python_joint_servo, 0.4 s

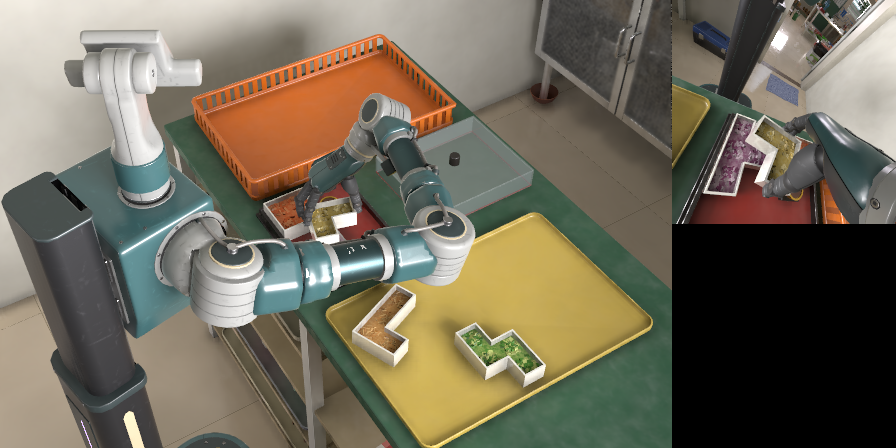R joints 76 21 -83 86 114 -90 -89, 437 44 100, 0 0 -100, -89 46 0, 85, tips 15 -2 126, 23 99 126, 6 98 126, -10 43 56, -22 42 51. Torso joints 632. Base. Camera -368 -899 1338, 46 53 -72, 74 -67 -2
arm.servo_j([1.325, 0.365, -1.450, 1.497, 1.983, -1.569, -1.546])
arm.gripper.move(0.085)
arm.move_thumb(0.015, -0.002, 0.126)
arm.move_index(0.023, 0.099, 0.126)
arm.move_middle(0.006, 0.098, 0.126)
arm.move_ring(-0.010, 0.043, 0.056)
arm.move_little(-0.022, 0.042, 0.051)
torso.move(0.632)
base.move(0.000, 0.000, 0.000)

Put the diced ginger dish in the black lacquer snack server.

arm.servo_j([1.318, 0.248, -1.484, 1.475, 1.960, -1.652, -1.673])
arm.gripper.move(0.070)
arm.move_thumb(0.017, 0.035, 0.125)
arm.move_index(0.023, 0.080, 0.128)
arm.move_middle(0.006, 0.079, 0.125)
arm.move_ring(-0.010, 0.042, 0.056)
arm.move_little(-0.021, 0.041, 0.052)
